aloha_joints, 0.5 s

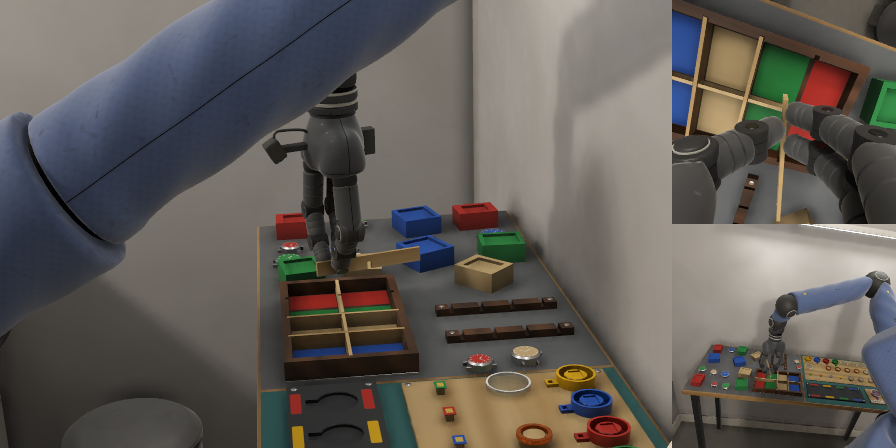R joints 127 29 -110 120 -71 26 111, 628 -64 87, 1 3 -100, 35 94 3, 0, tips 0 -11 176, 15 10 177, -15 10 177. Torso joints 415. Base. Camera -156 -1076 550, 58 75 -32, 78 -62 -5
[2.212, 0.505, -1.924, 2.097, -1.239, 0.453, 1.931, 0.00, 0.000, -0.011, 0.176, 0.015, 0.010, 0.177, -0.015, 0.010, 0.177, 0.415, 0.000, 0.000, 0.000]

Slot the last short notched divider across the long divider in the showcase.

[2.155, 0.475, -1.881, 2.128, -1.212, 0.425, 2.270, 0.00, 0.000, 0.007, 0.167, 0.015, -0.004, 0.172, -0.015, -0.003, 0.172, 0.415, 0.000, 0.000, 0.000]
